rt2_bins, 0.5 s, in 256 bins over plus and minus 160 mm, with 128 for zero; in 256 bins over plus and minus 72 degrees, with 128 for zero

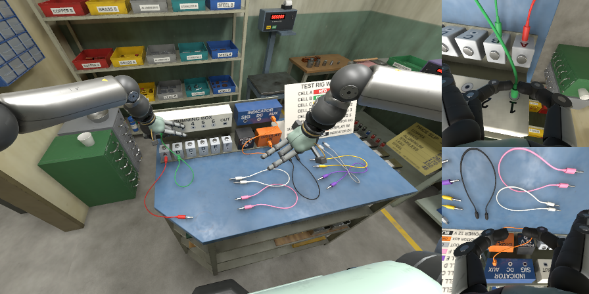R 489 -339 1038, 21 4 -98, -19 98 0, 21, tips 0 -20 129, 23 101 130, 0 19 130, -23 101 131. L 735 135 986, 34 -10 -94, -2 99 -12, 5, tips 0 12 127, 23 -103 129, 0 -11 131, -23 -103 129. Base. Camera 129 -16 1516, 68 -13 -72, -19 -98 0

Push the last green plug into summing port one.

0 129 128 128 128 128 128 212 128 128 128 128 128 128 128 128 128 128 128 128 121 128 127 128 128 128 239 128 129 130 128 128 128 128 128 128 128 128 128 129 128 128
